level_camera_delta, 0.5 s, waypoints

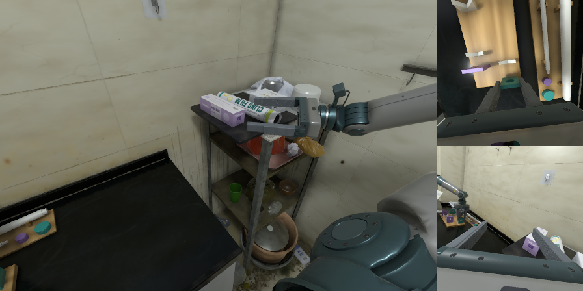R 107 254 521, -96 7 28, 27 -11 96, 128. L -576 542 217, 0 100 1, -59 -1 81, 52. Base. Head -41 35. Camera 1384, 0 58 81, 100 0 0

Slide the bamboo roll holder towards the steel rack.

R499499499 L553500537500500500490 B500500500
